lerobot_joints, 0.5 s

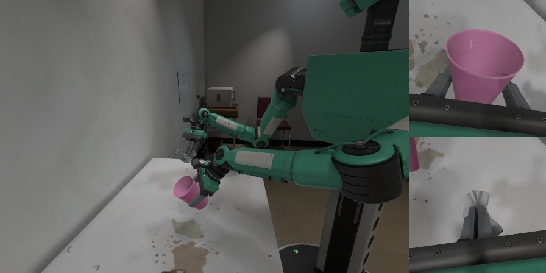R joints -20 33 45 114 -114 86 -37, 404 -567 164, 57 22 -79, 36 -93 0, 3. L joints 71 -12 -103 73 -138 48 82, 544 -320 115, 40 -50 -77, -46 -84 30, 75. Torso joints 668. Camera 897 254 553, -56 -77 -30, -81 59 -1
{"right_j1.pos": -20.4, "right_j2.pos": 32.7, "right_j3.pos": 45.1, "right_j4.pos": 114.5, "right_j5.pos": -113.7, "right_j6.pos": 85.7, "right_j7.pos": -37.3, "right_grip.pos": 3, "left_j1.pos": 70.9, "left_j2.pos": -12.5, "left_j3.pos": -103.0, "left_j4.pos": 72.8, "left_j5.pos": -137.9, "left_j6.pos": 48.0, "left_j7.pos": 82.2, "left_grip.pos": 68, "t1.pos": 668.0}

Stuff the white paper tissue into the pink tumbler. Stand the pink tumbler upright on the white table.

{"right_j1.pos": -18.1, "right_j2.pos": 33.8, "right_j3.pos": 41.5, "right_j4.pos": 121.2, "right_j5.pos": -113.7, "right_j6.pos": 88.7, "right_j7.pos": -31.2, "right_grip.pos": 5, "left_j1.pos": 74.1, "left_j2.pos": -10.9, "left_j3.pos": -108.1, "left_j4.pos": 76.2, "left_j5.pos": -144.7, "left_j6.pos": 41.1, "left_j7.pos": 72.7, "left_grip.pos": 65, "t1.pos": 668.5}
